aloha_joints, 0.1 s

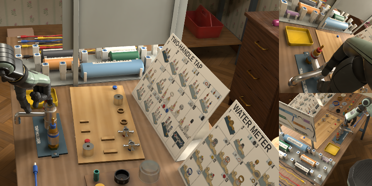R joints 4 -11 130 32 -98 -51, 406 95 151, 0 0 -100, 53 85 0, 5, tips 19 39 148, 21 74 150, 8 53 90, -14 48 80. Torso joints 757. Base. Camera 619 -978 929, 10 83 -55, 99 -6 9
[0.068, -0.187, 2.277, 0.564, -1.719, -0.889, 0.04, 0.019, 0.039, 0.148, 0.021, 0.074, 0.150, 0.008, 0.053, 0.090, -0.014, 0.048, 0.080, 0.757, 0.000, 0.000, 0.000]

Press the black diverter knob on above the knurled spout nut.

[-0.006, -0.092, 2.301, 0.538, -1.780, -0.759, 0.09, 0.019, 0.036, 0.148, 0.021, 0.076, 0.150, 0.008, 0.053, 0.090, -0.014, 0.048, 0.080, 0.757, 0.000, 0.000, 0.000]
